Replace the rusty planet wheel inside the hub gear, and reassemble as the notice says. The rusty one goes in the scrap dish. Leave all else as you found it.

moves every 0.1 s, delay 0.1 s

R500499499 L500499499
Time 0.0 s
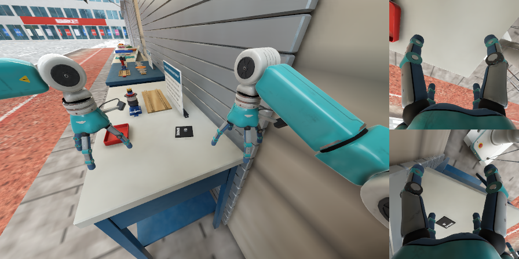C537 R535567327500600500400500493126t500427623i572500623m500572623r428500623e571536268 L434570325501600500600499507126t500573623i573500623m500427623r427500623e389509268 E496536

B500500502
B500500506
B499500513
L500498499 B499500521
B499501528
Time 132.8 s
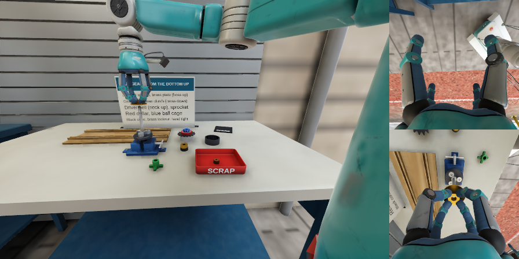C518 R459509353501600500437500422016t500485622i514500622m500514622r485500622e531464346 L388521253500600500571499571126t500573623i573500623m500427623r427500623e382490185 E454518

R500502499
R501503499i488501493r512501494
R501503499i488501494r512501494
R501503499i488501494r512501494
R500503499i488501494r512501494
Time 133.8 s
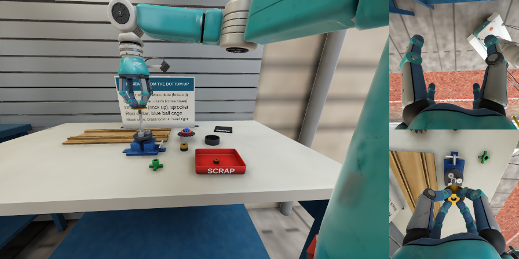C518 R459512353500600500437500422015t500485622i514500622m500514622r485500622e531466346 L388521253500600500571500571126t500573623i573500623m500427623r427500623e382490185 E454518

R501504499i488502494r511502495
R501513499i488502494r511502495
R501520499i488502494r511502495
R500523499i488502494r511502494
R500523499i488502494r512502494
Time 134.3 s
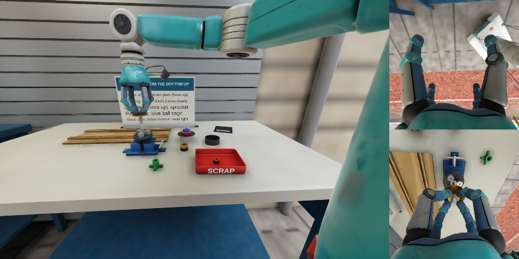C518 R459519353500600500437500422015t500485622i514500622m500514622r485500622e532469346 L388521253500600500571500571126t500573623i573500623m500427623r427500623e382490185 E454518

R501523499i488502494r511502494
R501520500i488502494r511502494
R501516500i488502494r511502494
R500511500i488502494r511502495
R501507499i488502494r511502495
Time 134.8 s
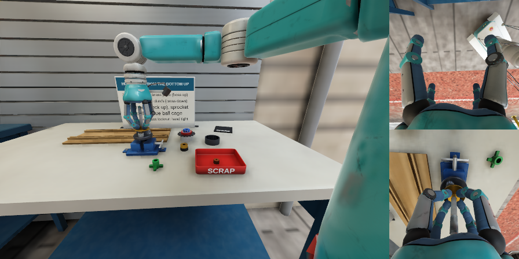C518 R459530353500600500437500422015t500485622i514500622m500514622r485500622e532475347 L388521253500600500571499571126t500573623i573500623m500427623r427500623e382490185 E454518

R501502499i488502494r511502495
R501500499i488502494r511502494
Ri488502494r511502494
Ri488502494r511502494
Ri489502495r511502495
Rt500504498i495501498m500494498r505501498
R501499500t500499500i501500500m500501500r500500501
Rt500498500i502500500m500502500r498500500
Rt500497500i503500500m500503500r497500500
R501494499t500497500i503500500m500503500r496500500
R501485499t500490500i511500500m500509500r490500500e499489500
R500477499t500482501i519500501m500518501r482500501
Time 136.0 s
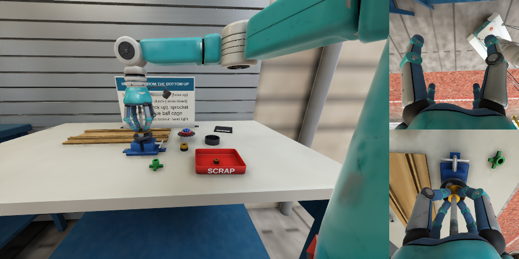C518 R459531353500600500437500422022t500482622i517500622m500517622r482500622e532476347 L388521253500600500571499571126t500573623i573500623m500427623r427500623e382490185 E454518

R500473499t500477501i524500501m500524501r477500501
R501472500r481500501
R501471500m500512500
R501471499i505500500
R501471499m500503500
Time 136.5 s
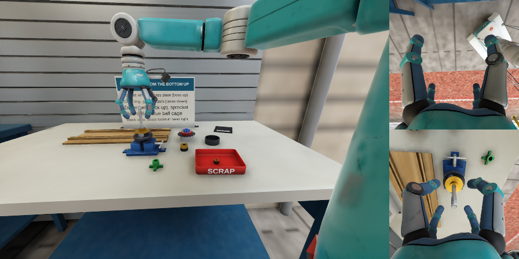C518 R459518353500600500437500422070t500458623i541500623m500541623r459500623e532469346 L388521253500600500571500571126t500573623i573500623m500427623r427500623e382490185 E454518

R506473501500501500500
R514477503
R527483507500502500500
R540491511500503500500
R547497513500503500500
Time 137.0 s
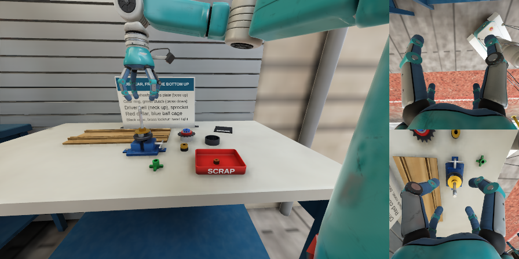C518 R465506355500600500436500423073t500457623i543500623m500544623r457500623e537463347 L388521253500600500571499571126t500573623i573500623m500427623r427500623e383490185 E454518

R549498514500503500500e547496505
R549498514500503500500e548493501
R550499514500503500500
R550499514500503499500
R549498514500503499500
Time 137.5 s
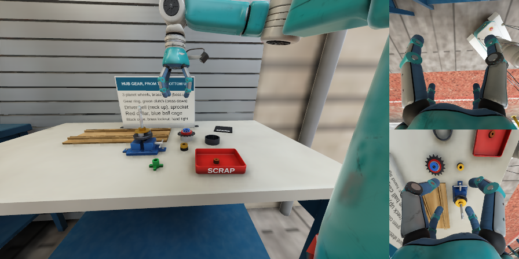C518 R491505363499600500432500427073t500457623i543500623m500544623r457500623e562460349 L388521253501600500571499571126t500573623i573500623m500427623r427500623e382490185 E454518

R548503513500504500500
R545511513500503500500
R538524511500503500500
R528536508500503500500
R518544505500503499500
